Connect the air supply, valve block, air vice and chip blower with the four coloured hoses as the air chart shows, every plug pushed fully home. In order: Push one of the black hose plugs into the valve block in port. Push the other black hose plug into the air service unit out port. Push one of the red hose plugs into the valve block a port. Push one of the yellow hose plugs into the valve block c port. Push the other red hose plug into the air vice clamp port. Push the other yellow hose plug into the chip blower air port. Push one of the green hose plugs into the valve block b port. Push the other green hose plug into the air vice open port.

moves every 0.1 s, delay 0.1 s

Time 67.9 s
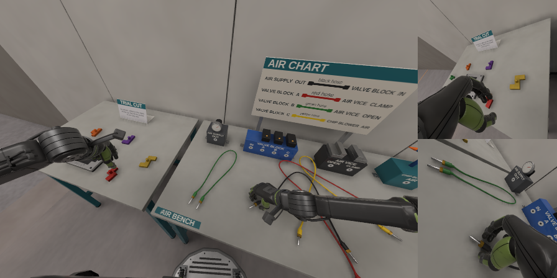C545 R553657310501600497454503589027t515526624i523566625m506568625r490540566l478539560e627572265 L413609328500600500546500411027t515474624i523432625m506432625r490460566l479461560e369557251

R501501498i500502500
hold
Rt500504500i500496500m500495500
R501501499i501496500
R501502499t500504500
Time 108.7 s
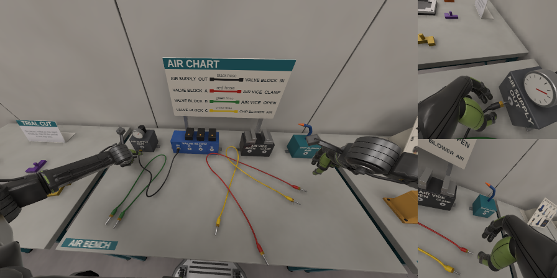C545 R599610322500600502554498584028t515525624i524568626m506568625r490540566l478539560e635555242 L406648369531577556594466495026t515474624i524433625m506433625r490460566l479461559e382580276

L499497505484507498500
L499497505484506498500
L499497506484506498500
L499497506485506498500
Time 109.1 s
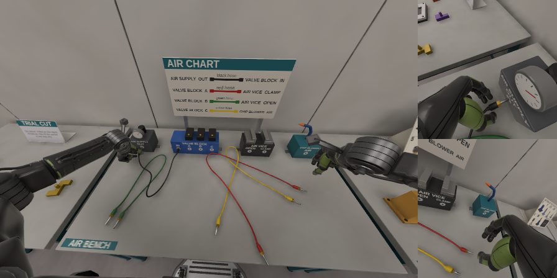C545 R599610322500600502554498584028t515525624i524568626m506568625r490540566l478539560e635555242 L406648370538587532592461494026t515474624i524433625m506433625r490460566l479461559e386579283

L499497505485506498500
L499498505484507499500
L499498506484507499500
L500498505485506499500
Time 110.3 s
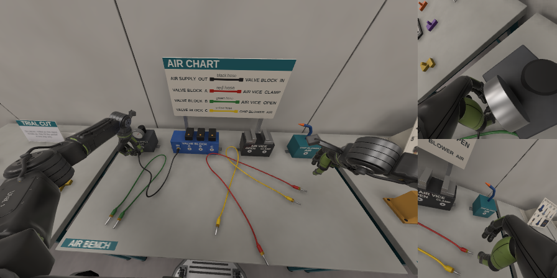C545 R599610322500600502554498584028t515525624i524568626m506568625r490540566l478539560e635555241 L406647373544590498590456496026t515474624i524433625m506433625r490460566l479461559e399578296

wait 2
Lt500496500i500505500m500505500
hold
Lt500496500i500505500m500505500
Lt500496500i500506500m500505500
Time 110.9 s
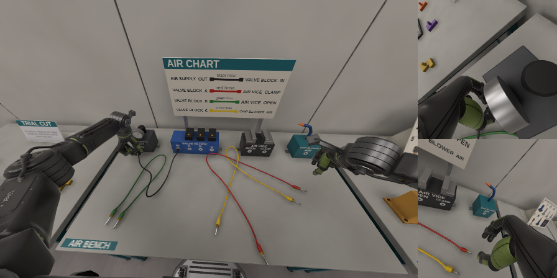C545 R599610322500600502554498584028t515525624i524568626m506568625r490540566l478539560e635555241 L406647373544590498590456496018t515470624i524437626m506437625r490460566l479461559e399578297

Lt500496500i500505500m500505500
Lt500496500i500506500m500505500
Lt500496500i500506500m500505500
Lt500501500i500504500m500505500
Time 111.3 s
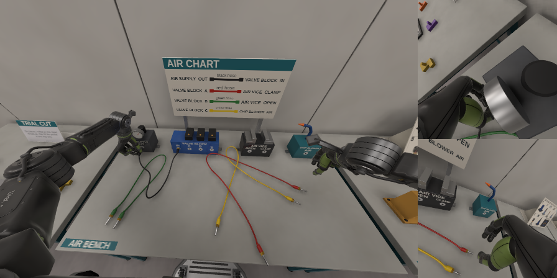C545 R599610322500600502554498584028t515525624i524568626m506568625r490540566l478539560e635555241 L406647373544590498590456496009t515467624i524442626m506443626r490460566l479461559e399578297

Li500501500m500506500
Lt500494499i499504499m500502499
L501500499500501500500t500489497i499505498m500502498r500500498l500500499
Lm500501498r500500497l500500498
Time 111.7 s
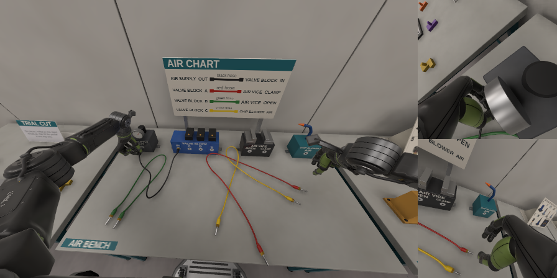C545 R599610322500600502554498584028t515525624i524568626m506568625r490540566l478539560e635555241 L406647373544590498590456496007t515467625i524444626m506446626r490460566l479461559e399578297

Li499506498m500503498l500500497
Lr500500497
Lt501492498l501499498
Li498507498
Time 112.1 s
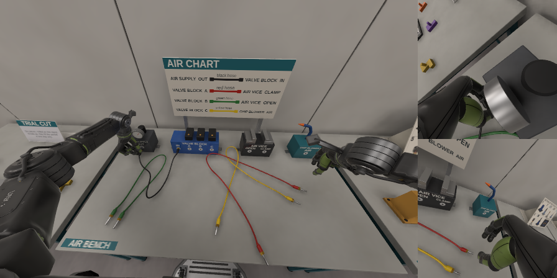C545 R599610322500600502554498584028t515525624i524568626m506568625r490540566l478539560e635555241 L406647373544590498590456495005t515465624i524444626m507446625r490460562l479460556e399578297

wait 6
Lt501496499i499503499m500501500
Lt500500499i500501500m500501500
Lt500502500i500498500m500498500
Lt500504500i500496500m500495500
Lt500509500i500486499m500488500r500500501l500500501
Lt500510500m500489500r500500502l500500502
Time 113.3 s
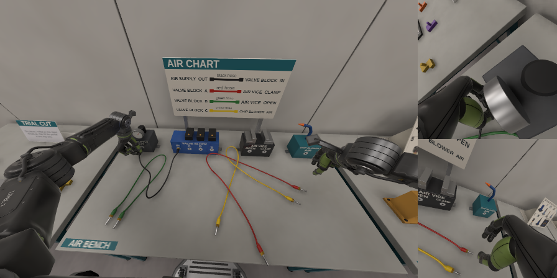C545 R599610322500600502554498584028t515525624i524568626m506568625r490540566l478539560e635555241 L406648373544590498590456495015t515470624i524440626m507441625r490460562l479460556e399578297

Lt500504500i500493499m500493500
Lt500499500i500500499r500500502l500500502
Lr500500502
Li500502500r500500502
Lt500499500r500500502l500501501
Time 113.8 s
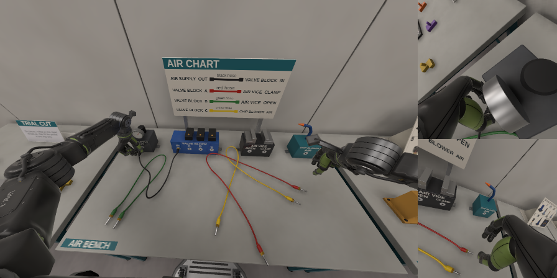C545 R599610322500600502554498584028t515525624i524568626m506568625r490540566l478539560e635555241 L406648373544590498590456495024t515473624i524434625m507434625r490460565l479460558e399578297

hold
L500499499
L501502499l500500501
L502503499
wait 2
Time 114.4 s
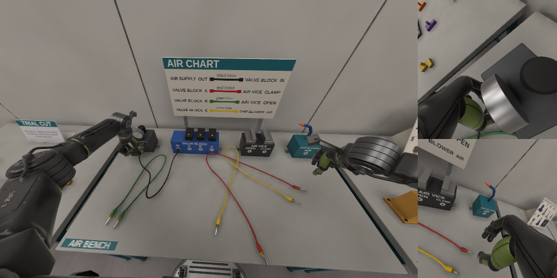C545 R599610322500600502554498584028t515525624i524568626m506568625r490540566l478539560e635555241 L406649373544590498590456495024t515473624i524434625m507434625r490460566l478461560e399579297

hold
Lt500495500i500505500m500504500
hold
Li500505500m500505500
Lt500496500i500505500m500505500
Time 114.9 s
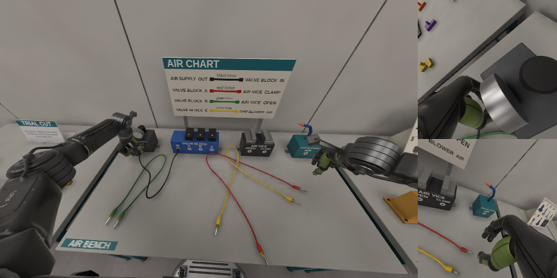C545 R599610322500600502554498584028t515525624i524568626m506568625r490540566l478539560e635555241 L406649373544590498590456495016t515469624i524439625m507438625r490460566l478461560e399579297

Lt500501500i500505500m500505500
Li500505500m500505500
Li500501500m500505500
Lm500505500
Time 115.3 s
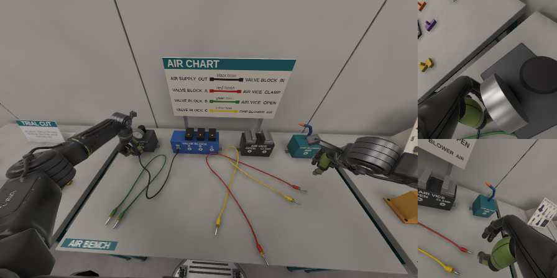C545 R599610322500600502554498584028t515525624i524568626m506568625r490540566l478539560e635555241 L406649373544590498590456495012t515471625i524442626m507443626r490460566l478461560e399579297

Lt501492499i499504499m499502499r500500499l501500499
Lt501485496i498507497m499504497r500500497l501500497
Lt502480494i498509497m499506496
Lt502482494m500507496r500500497
Li498510497m500508496r500500497l501500498
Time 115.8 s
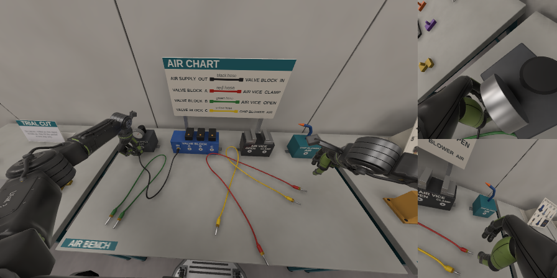C545 R599610322500600502554498584028t515525624i524568626m506568625r490540566l478539560e635555241 L406649373544590498590456495009t515467624i524443625m506443625r490460564l479461557e399579297

Ll501500498
Lr500500497l500500498
Lr500500497l500500498
hold
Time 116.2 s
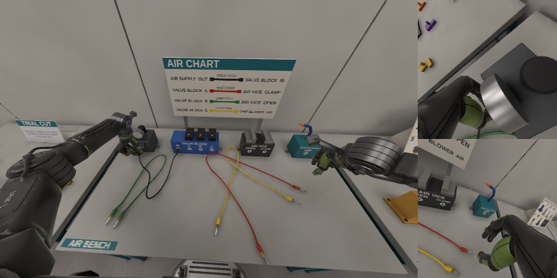C545 R599610322500600502554498584028t515525624i524568626m506568625r490540566l478539560e635555241 L406649373544590498590456495009t515467624i523444626m507444625r490460561l479461555e399579297

Lr500499497l500499498
hold
hold
Lt501483494r499499499l500499498
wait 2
Lr500499499
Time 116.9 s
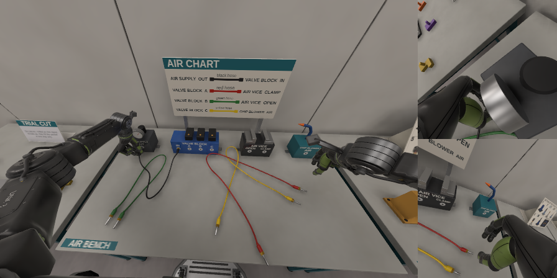C545 R599610322500600502554498584028t515525624i524568626m506568625r490540566l478539560e635555241 L406649373544590498590456495009t515467624i523444626m507443625r490458556l478459551e399579297

hold
L501499499
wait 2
L500498499t502480493i498512495m499510495r500499500
L500496499t503474490i497515494m498513494
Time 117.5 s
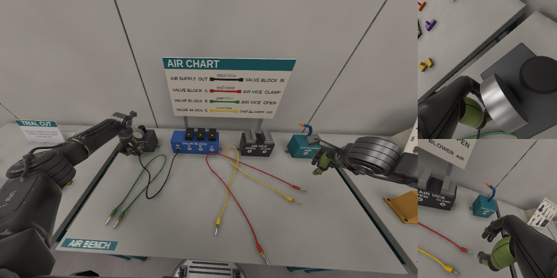C545 R599610322500600502554498584028t515525624i524568626m506568625r490540566l478539560e635555241 L406649373544590498590456495009t515467624i523443626m507444625r490458556l478459551e399579297

L500495499t503473489
L499495499t503472489i497516494
Li498516493
Lm501512494
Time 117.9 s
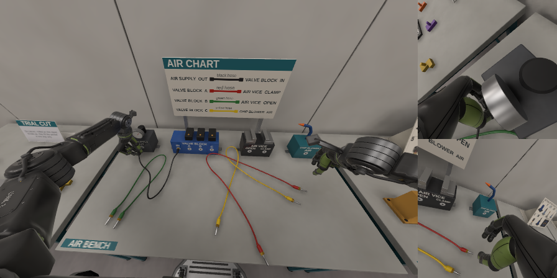C545 R599610322500600502554498584028t515525624i524568626m506568625r490540566l478539560e635555241 L406647373544590498590456495008t515467624i524444626m504445625r490457556l478459551e399578296

hold
hold
L501498503t502468485i495518492m499514492
L502498506t503464483i494519491m498515491
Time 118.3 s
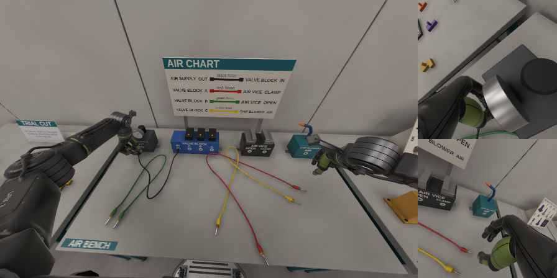C545 R599609322500600502554498584028t515525624i524568626m506568625r490540566l478539560e635555241 L406648373544590497590456495007t515467624i526444626m507445625r490457556l478459551e400578297

L502497507t504464482m498516491
L503496508t504463482m496515492
L504496507t506463482
L503498503t509467484i491517492m501517491
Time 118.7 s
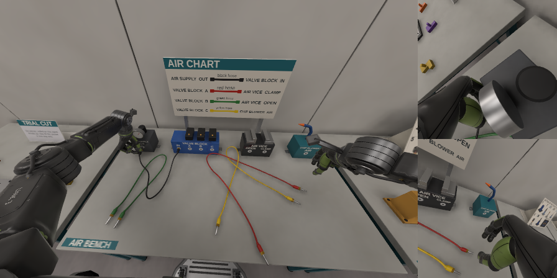C545 R599609323500600502554498584028t515525624i524568626m506568625r490540566l478539560e635555242 L406646376543590498590456496000t511454620i524456621m507446624r490457556l478459551e402578300

L505504501t507480490i496505498m498515492
L505504500t505490496i498502500m497514494l500500501
L504506497t506491497i500503499r500500501
L503507497t506495499i500502500m504511495r500501501
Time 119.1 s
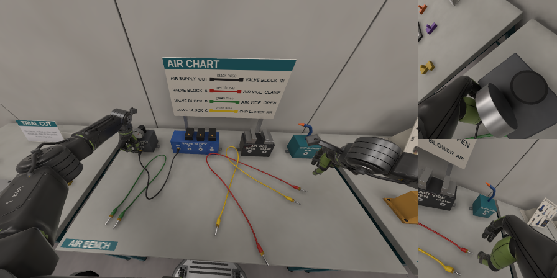C545 R599610322500600502554498584028t515525624i524568626m506568625r490540566l478539560e635555242 L406646377543590498590457495000t512449618i521456622m503445625r490457556l478459551e403578300

L502506498t505496499r500501502l501500502
L502505499t505494498m501513494
L504504500t505492497i499503499
L505503501t505491496m498514493
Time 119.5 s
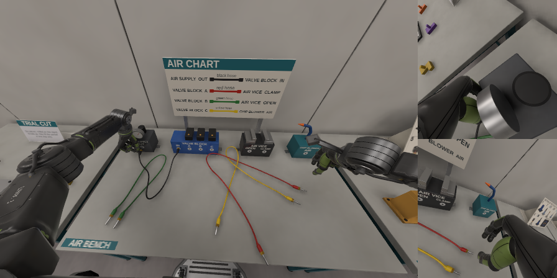C545 R599610323500600502554498584028t515525624i524568626m506568625r490540566l478539560e635555242 L405647377543590498590457495000t512450619i521457622m508445626r490458559l479459553e403578300

L505503502t505490496i499504499m497515493
L506504502t505489495i499504498m498515492
Lt506488495i499504498m500515492
L506503501t507486494i499504498m502515492r500500499
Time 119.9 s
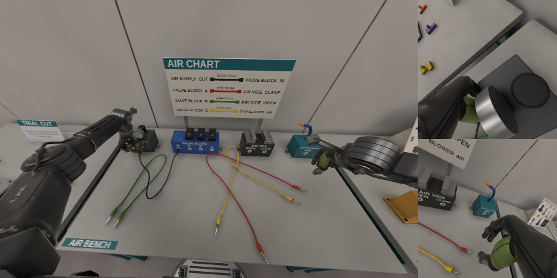C545 R599609323500600502554498584028t515525624i524568626m506568625r490540566l478539560e635555242 L405647378543590498590457495000t511450619i521458622m504445626r490458559l479459553e405578301

Lt507486493i499505497m501516491l500500499
Lt507486493
Lt506489495i499503498m503514492
L505503498t505497499i501497501m504508495r500500502l501501501
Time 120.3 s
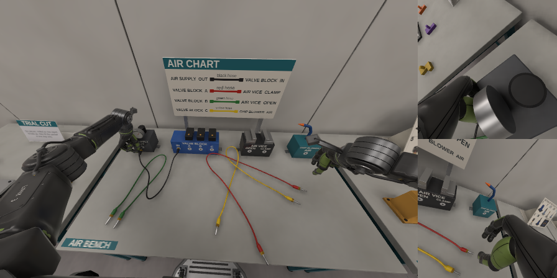C545 R599610323500600502554498584028t515525624i524568626m506568625r490540566l478539560e635555242 L406647378543590498590457495000t512449619i521459621m502447625r490458558l478459552e405578301

L505503497t503513504i503485504m504496499r500500504l500500503
L504503497t502523505i503480504m501489500r500501504l500501504
Lt502525506i503478505m501489500r500503504
Li502480505r500502504
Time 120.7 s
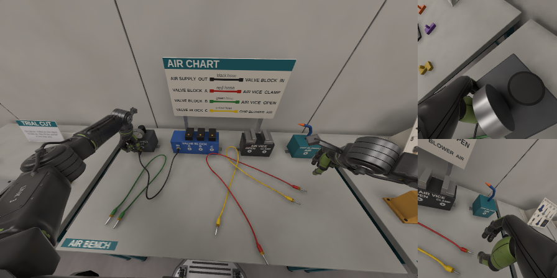C545 R599610322500600502554498584028t515525624i524568626m506568625r490540566l478539560e635555242 L406647378543590498590457495000t513449617i522454620m505437625r490459562l478460556e404578301

Li503476506m501496500l500500502
Lt502524507i504473507
L505503497501500499500t502524506i501488502r500499502l500500502e498499500
L507503495506498500500t501525506i499500500
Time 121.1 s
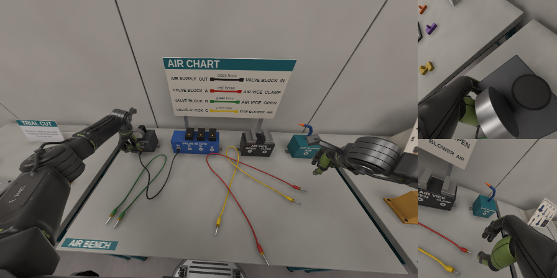C545 R599609322500600502554498584028t515525624i524568626m506568625r490540566l478539560e636555241 L405647377543590499590457495009t515456619i525429626m506433625r490460565l478460558e404577300

L507503491512495501500t500528506i499504499
L507503488516494501500t500531506l501501501
L508504487516495501500t498533506
L510504487515495501500t495534505
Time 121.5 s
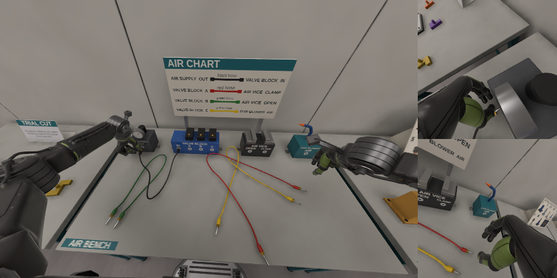C545 R599609322500600502554498584028t515525624i524568626m506568625r490540566l478539560e636555241 L404647374539589523592461495013t522461621i524433625m506433625r490459566l479461559e391578289

L511504488516495501500t491535504
L511505488516496501500t489535503
L511506488515496501500t488535503
L506506488515494502500t493509500
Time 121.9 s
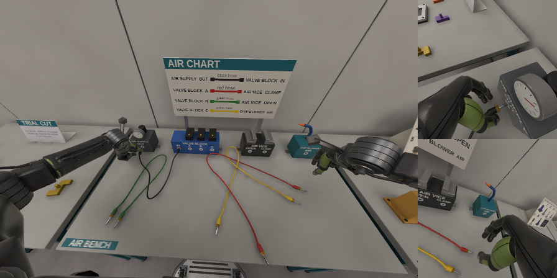C545 R599610322500600502554498584028t515525624i524568626m506568625r490540566l478539560e635555242 L406648371534582546593464494045t513493625i524433625m506433625r490460566l479461559e384580280

L500502489516494502500t501484500
L499502489516494502500t503478500
L499501490515494501500t503484499
L500500494509497500500t502492499
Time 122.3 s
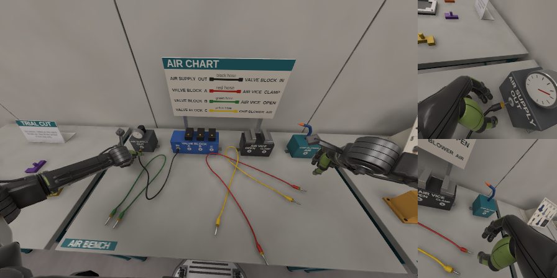C545 R599610322500600502554498584028t515525624i524568626m506568625r490540566l478539560e635555242 L405649367527569567595468495029t514477625i524433625m506433625r490460566l479461559e381582273

L500499497503499500500
hold
hold
L499499502493502500500
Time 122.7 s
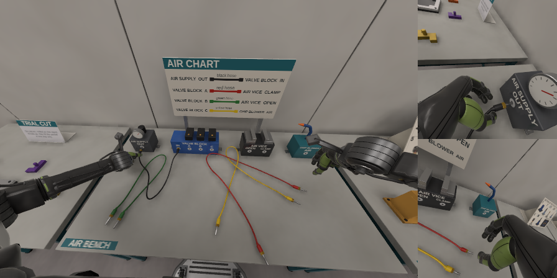C545 R599610322500600502554498584028t515525624i524568626m506568625r490540566l478539560e635555242 L405649367526567569595469495026t515474624i524433625m506433625r490460566l479461559e380583272

L498497505487505499500
L499496506485506498500
L499497506484506498500
L499497506484507498500
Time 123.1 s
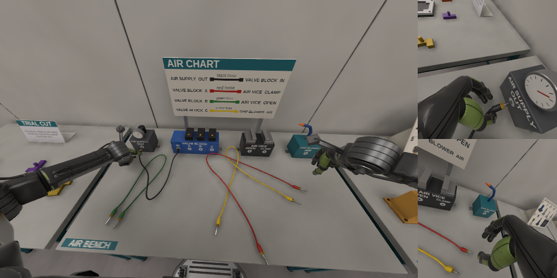C545 R599610322500600502554498584028t515525624i524568626m506568625r490540566l478539560e635555242 L405649369532580551594465495026t515474624i524433625m506433625r490460566l479461559e382580277

L499496506484507498500
L499496506484506498500
L499497506484506498500
L499497506484506498500
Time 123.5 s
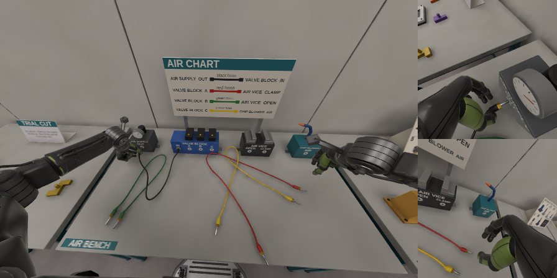C545 R599610322500600502554498584028t515525624i524568626m506568625r490540566l478539560e635555242 L405648371539588526592461494026t515474624i524433625m506433625r490460566l479461559e387579285

L499497506484506498500
L499497506484507499500
L499498506486506499500
L500498503491504499500
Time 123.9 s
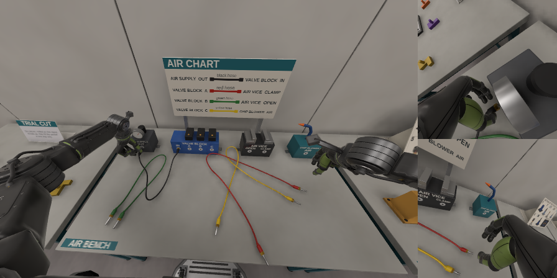C545 R599610322500600502554498584028t515525624i524568626m506568625r490540566l478539560e635555241 L405648373543590501590457496026t515474624i524433625m506433625r490460566l479461559e398578296

hold
hold
hold
hold
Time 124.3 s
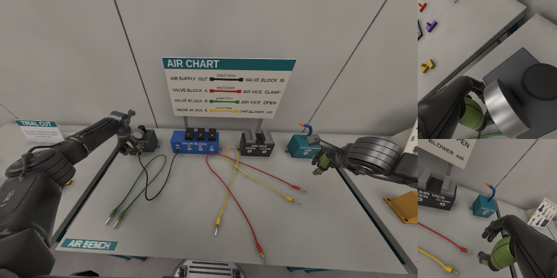C545 R599609322500600502554498584028t515525624i524568626m506568625r490540566l478539560e635555241 L405647373544590498590456495026t515474624i524433625m506433625r490460566l479461559e399578297

hold
Lt500495500i500505500m500505500
hold
Li500505500m500505500
Lt500501500i500505500m500505500
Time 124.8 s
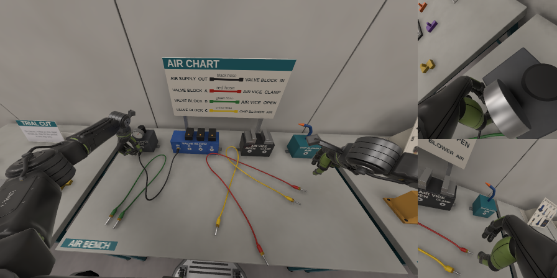C545 R599610322500600502554498584028t515525624i524568626m506568625r490540566l478539560e635555241 L405647373544590498590456495018t515470625i524437625m506437625r490460566l479461559e399578297

Lt500501500i500505500m500505500
Li500505500m500505500
Li500505500m500506500
Li500505500m500506500
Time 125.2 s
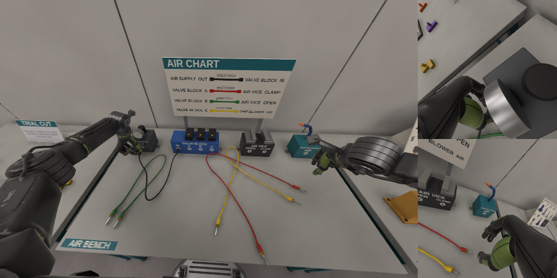C545 R599610322500600502554498584028t515525624i524568626m506568625r490540566l478539560e635555241 L405647373544590498590456495013t515471625i524443625m506443626r490460566l479461559e399578297

Li500506500m500506500
Lt500496499i499501499m500501499
Lt501490498i499503498m500503498r500500498l500500499
Lr500500497l500500498
